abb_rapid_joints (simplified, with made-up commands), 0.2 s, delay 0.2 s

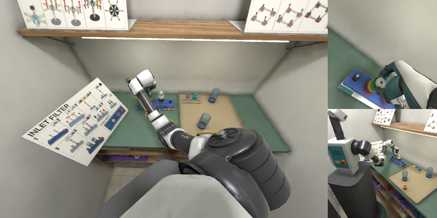R joints 34 5 84 -17 -86 33, 583 -329 136, 0 0 -100, 79 -62 0, 23, tips 15 27 124, 24 64 126, 6 66 125, -10 42 56, -22 41 51. Torso joints 392. Base. Head -38 50. Camera 59 -51 669, 49 -39 -77, -62 -79 1
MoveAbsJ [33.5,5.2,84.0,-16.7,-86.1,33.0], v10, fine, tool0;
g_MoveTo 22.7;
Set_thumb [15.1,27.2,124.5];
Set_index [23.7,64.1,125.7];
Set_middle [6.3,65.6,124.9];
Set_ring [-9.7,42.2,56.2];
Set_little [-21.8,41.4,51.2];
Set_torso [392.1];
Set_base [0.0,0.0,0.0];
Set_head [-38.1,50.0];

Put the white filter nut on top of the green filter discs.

MoveAbsJ [39.3,0.5,71.7,-32.8,-92.7,59.4], v400, fine, tool0;
g_MoveTo 7.4;
Set_thumb [17.1,40.2,121.5];
Set_index [22.7,56.1,123.6];
Set_middle [6.4,60.5,122.9];
Set_ring [-10.7,43.2,56.2];
Set_little [-21.4,41.2,51.7];
Set_base [-0.1,-0.3,0.0];
